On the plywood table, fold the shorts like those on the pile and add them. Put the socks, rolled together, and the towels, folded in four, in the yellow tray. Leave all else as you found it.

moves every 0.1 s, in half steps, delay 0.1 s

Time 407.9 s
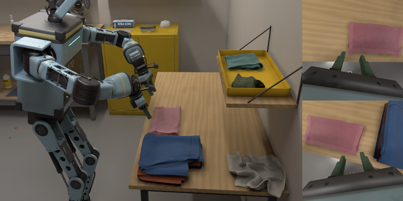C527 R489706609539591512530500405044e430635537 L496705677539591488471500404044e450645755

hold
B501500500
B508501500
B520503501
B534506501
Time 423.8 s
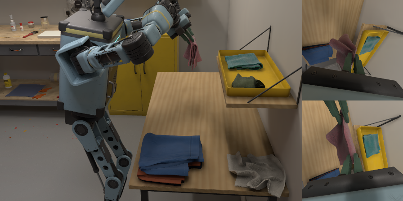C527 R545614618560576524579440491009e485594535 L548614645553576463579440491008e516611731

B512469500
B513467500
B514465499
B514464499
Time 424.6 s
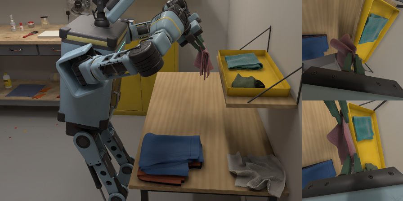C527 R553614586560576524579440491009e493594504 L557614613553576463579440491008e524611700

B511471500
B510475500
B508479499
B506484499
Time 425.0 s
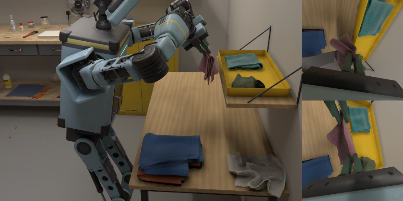C527 R556614574561576524579440491009e496594493 L560614601553576463579440491008e528611688

B504489500
B503495500
hold
hold
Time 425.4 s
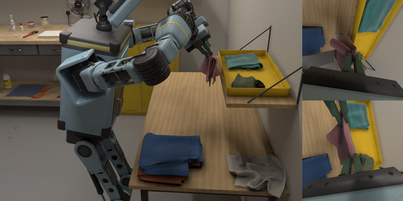C527 R557614571561576524579440491009e497594489 L561614598553576463579440491008e529611685

hold
hold
hold
hold
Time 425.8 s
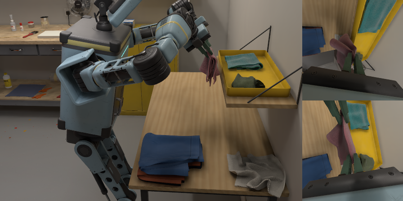C527 R557614572561576524579440491009e497594490 L561614599553576463579440491008e529611685

hold
hold
hold
hold
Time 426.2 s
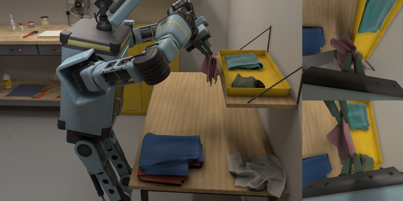C527 R557614572561576524579440491009e497594490 L561614599553576463579440491008e529611685

hold
hold
hold
hold
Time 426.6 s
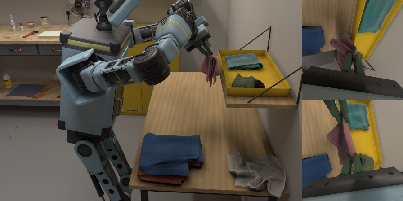C527 R557614572561576524579440491009e497594489 L561614599553576463579440491008e529611685

hold
hold
hold
hold
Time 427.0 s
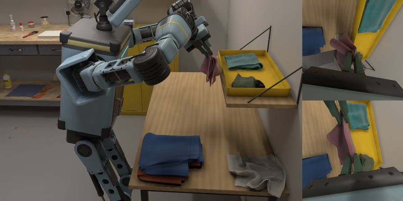C527 R557614572561576524579440491009e497594489 L561614599553576463579440491008e529611685

hold
hold
hold
hold
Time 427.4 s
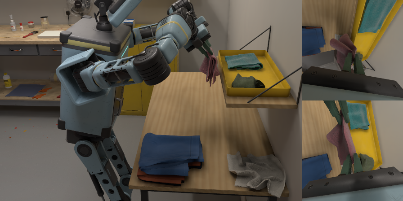C527 R557614572561576524579440491009e497594489 L561614599553576463579440491008e529611685

hold
hold
hold
hold
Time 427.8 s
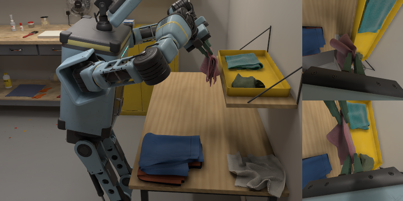C527 R557614572561576524579440491009e497594489 L561614599553576463579440491008e529611685

hold
R520500499 L520500499500500498500
R543498498500500498500 L543500498
R561500496499498496500 L559500497500498498500
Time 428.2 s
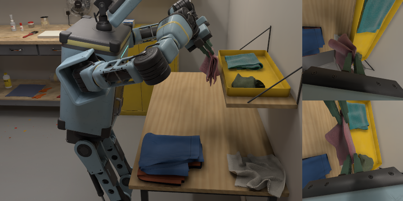C527 R561614572561576524579440491009e498594491 L565614599553576463579440490008e529612684

R569500495 L567500495499498496500
R568504493500500500500 L567502495500500498500
R566506493500500502500 L564506494498500502500
R564512494500500502500 L562512492
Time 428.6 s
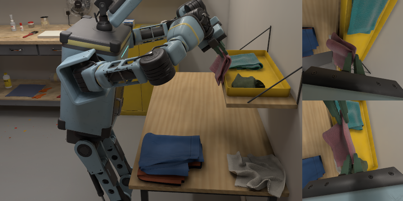C527 R576615570560576524579440491009e502597496 L579615597553576463580440491008e530613680

R560516493500500502500e516506525 L560516494500500502500
R554520494501500504500 L554518494501500504500
R546518494501500504500 L548518495
R542524495501500504500 L542524495501498504500
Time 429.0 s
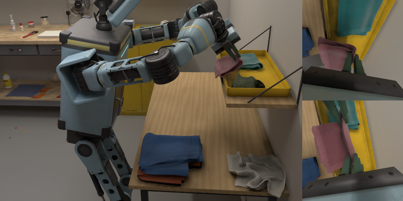C527 R588619569558578525581443491009e506599501 L591619596551578463581442490008e531614675

R538522495499500504500 L538522495501498504500
R536524494499500504500 L536522496499500504500e502498483
R536526496 L536526498e505500485
R536528496501500504500 L536526496501500504500
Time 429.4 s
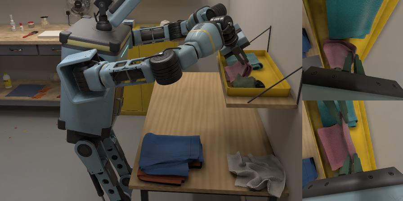C527 R596624568555579525583445491009e509602506 L599624595548579463583445491008e531614671

R538530495 L536530496
R537528494501500504500 L538528495501500504500
R536532496499500506500 L536534496499498504500
R534530496 L534530496499498504500
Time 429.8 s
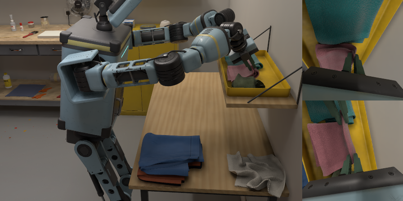C527 R604631567552581525585448491009e513605513 L607631594546581464585448490008e532615664

R532526497501500504500 L532526497501500504500
R530524495500500502500 L530522495
R530522495 L530520497
R526516496499500496500 L526516498500498498500
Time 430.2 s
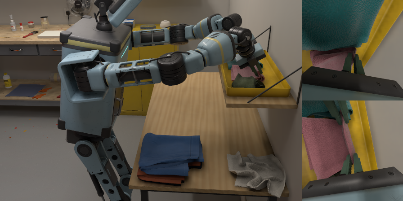C527 R611636566551582526586450491009e515608520 L614636594544582464586450490008e532615657

R520510498 L520512498
R512506497 L510508500500500498500
hold
hold
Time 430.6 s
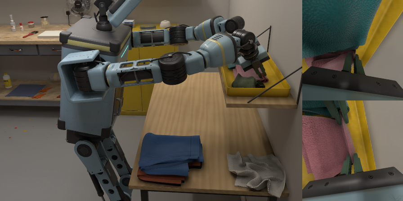C527 R614637566552581526585448491009e516609523 L617637593546581463585448490008e532616655

hold
hold
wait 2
R500494500500500500517 L502494502502500502517
R500486500500500500531 L500486500502500502532
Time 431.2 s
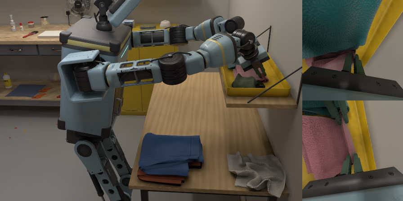C527 R614637566552581526585448491013e515609523 L617637593545582464585449490018e531615654

R494476501 L494476499500500500500
R482468504500500500517 L482468502500500498512
R462450503500500498500e485468460 L463450508
R445434500499500496500 L447434512499500496500
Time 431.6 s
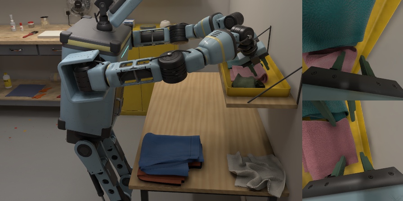C527 R610630567553581525585448491044e514605519 L613630594546581464585448490044e532613658

R434432497499500496500 L438432516
R431446495500500498500 L435444519499500496500e499486560
R435450492499500496500 L437450520499500496500
R439454491499500496500 L442456524499500496500
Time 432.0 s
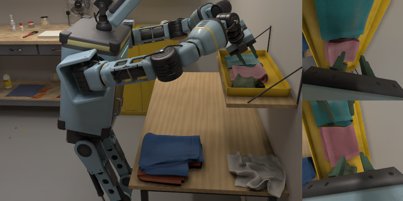C527 R596617565556579525583445491044e508599506 L599617598549579464583445491044e531610671

R449460493501500496500 L453460519499500496500
R464472494501500496500 L464474514
R481490496 L483488506500502498500
L497498503
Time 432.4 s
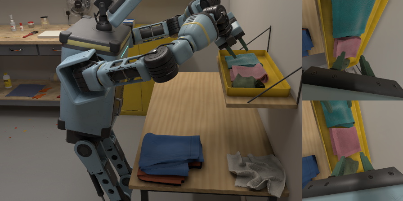C527 R587611564558578525581442490044e504596500 L591611601551578463581442491044e530609677

hold
hold
R500498500
hold
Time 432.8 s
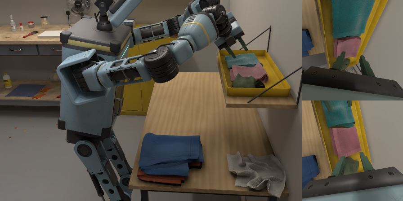C527 R587611564558578525581442490044e504596500 L591611601551578463581442490044e530609677

L500500498
L500500498
hold
hold
R477502499504508501500e489492486 L479500505506508499500
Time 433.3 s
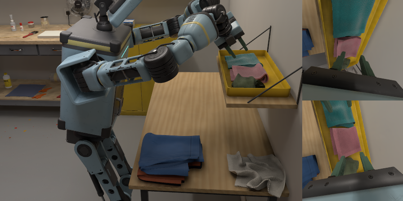C527 R587611564558578525581443490044e504596500 L591611601551578463581442490044e530609677

R451504499507516503500e479490470 L453502511511516495497
R430502498509520504500e473492461 L432504517513518493500
R420510498510522506497 L422512520513518495500
R418508498511522504500 L419508521513520495500
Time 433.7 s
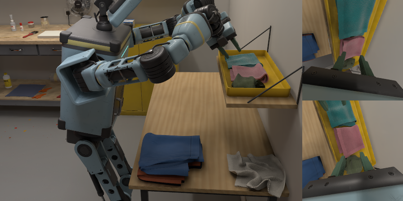C527 R576612564559578522581445478044e499595492 L580612604550579464577441477041e529610684

R421512495509520504500 L421512522514520497500e488500540
R435514494510520506500 L431514520514518497500e490498535
R450516495510520506500 L444514515513520495500
R466524493512522506500 L458520512517524494500
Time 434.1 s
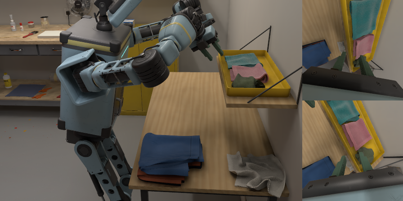C527 R560614563560578518577449461041e495595486 L564614608548580465570441461041e527611692

R477530491513526505500 L467528509519528494497
R483540489513528505497e494508491 L473540506521530491500
R486550491512528506500e496510493 L477550507521530491500
R486556491513530505500 L477558507521530491500
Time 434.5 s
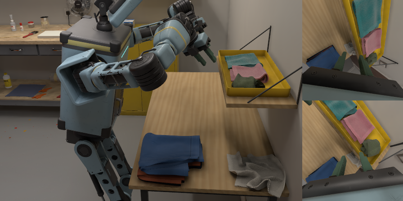C527 R555621561561578514569457442037e493597484 L557621610546582467556444439038e525614695

R488564491514528507500 L479564507521530491500
R490564490514528507500 L481564506521532491500
R490562492513528505500 L483562506521532491500
R492558494513530505500 L485558506523530491500
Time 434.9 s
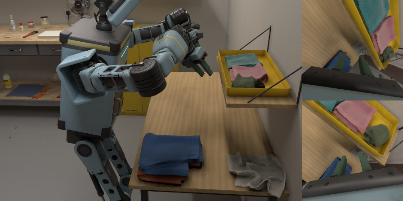C527 R553635559559580509556466425038e494603482 L553635611544584469536452420038e524620699

R492554494513530505500 L489554505523530491497
R494544493513528505500 L493544504521530491497
R497532495512526506500e505510503 L497534503519528492500
R500518498507516503500 L498516500511518495500
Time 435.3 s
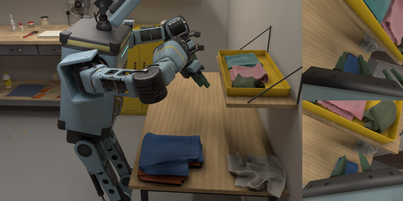C527 R551646557558582504540476411038e495608482 L551646612543586473513464408035e524623699

R500506500 L498504500
hold
L500500500
hold
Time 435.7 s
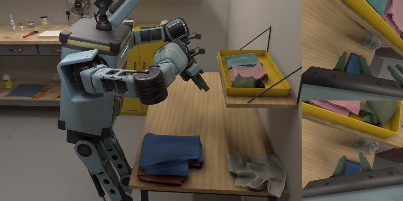C527 R551647557557582503536478409038e495608482 L550647612543586474508467406035e524623699

B500495496
B499488490
L499498496502500500500 B499480484
L498498492 B499474480
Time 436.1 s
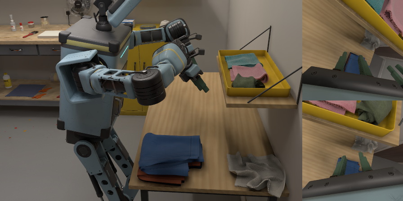C527 R549647551557582501533478408038e491608477 L550647605542586472506467406035e525623693

B499470478
B498471478
B498475481
B499481485
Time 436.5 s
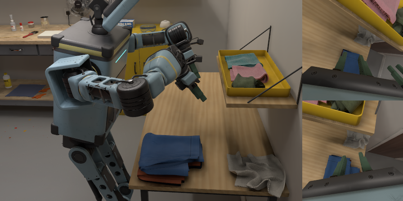C527 R543647530558582498527478406038e481608461 L548647585540587471500468405035e529622674

B500489491
hold
hold
hold
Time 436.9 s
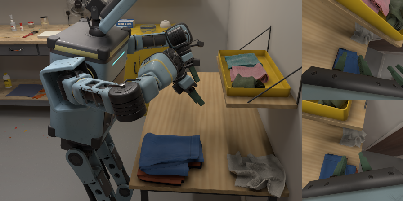C527 R542647526557582497526478406038e478608458 L547647581540587470498468405035e530622670

hold
hold
hold
hold
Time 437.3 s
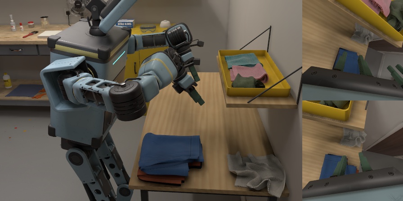C527 R542647526557582497526478406038e479608458 L547647581540586470498468405035e530622670

hold
R505518493504508501497 L503518493505508497500
R509538486509516502500 L507538484511516493500
R514556478509520504500 L511556477513520493500
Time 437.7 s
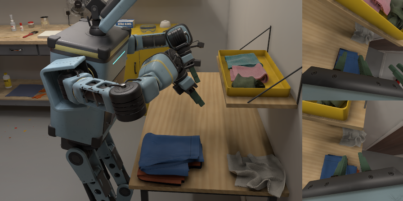C527 R543651525556582496520481404035e479611457 L548651580540587471492472404035e530624669

R519564475509520502500 L514566472513520493500
R521576475509518502500 L518576469513518493500
R524580472509518502500e497540497 L521580466513520493497
R528582471509520502500e500538498 L525584466511520493500
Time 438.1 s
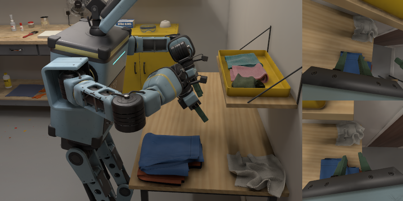C527 R547667519554584493507488401035e478619457 L552666573540587473476482405034e531631663

R531584473511520502497e500542502 L525584466510520491500
R530584477509518504500e503544505 L525582468512518491500
R532576478509518502500e506538509 L528574469511518493500
R534576480506514501500 L532576468509514496500
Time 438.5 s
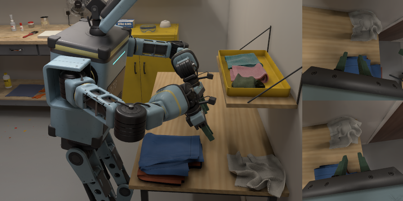C527 R554684514551586492492495400032e479628458 L558684566541588475462492408032e532637656

R541578480504508501500 L538578467505508497500e499528461
R549576481502506500500 L545576465503506497500e497526458
R551578480502506500500 L550576466503506497500e494530456
R551574482504506501500 L550574468503506497500e493530452
